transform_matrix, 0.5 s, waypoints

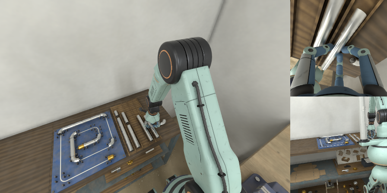R 393 -57 825, 0 0 -100, 1 -100 0, 21, tips 0 -24 146, 11 11 143, -11 11 143. Base. Camera 45 173 1528, 63 -32 -71, -45 -89 0
matrix: 1.000 0.009 -0.004 0.393 0.009 -1.000 -0.001 -0.057 -0.004 0.001 -1.000 0.825; gripper: 0.021; thumb: 0.000 -0.024 0.146; index: 0.011 0.011 0.143; middle: -0.011 0.011 0.143
base: 0.000 0.000 0.000

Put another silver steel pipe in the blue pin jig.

matrix: 1.000 0.018 -0.004 0.395 0.018 -1.000 -0.001 -0.053 -0.004 0.001 -1.000 0.852; gripper: 0.006; thumb: 0.000 -0.011 0.141; index: 0.007 0.004 0.140; middle: -0.006 0.003 0.139
